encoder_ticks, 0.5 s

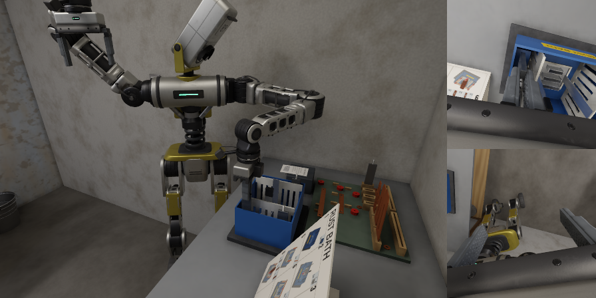R joints -9 138 49 92 -37 112 -141, 313 -255 564, 0 0 -100, 0 -100 0, 110. L joints 85 46 -92 104 -94 85 120, 438 187 172, 0 0 -100, -88 48 0, 7. Torso joints 472. Base. Camera 1070 90 601, -92 4 -39, 5 100 -2
1941,3619,2606,3092,1630,3317,442,110,3018,2570,996,3231,975,3015,3413,7,472,0,0,2048

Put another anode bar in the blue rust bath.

1941,3619,2606,3093,1630,3317,442,110,2982,2565,980,3220,941,2980,3412,0,472,0,0,2048
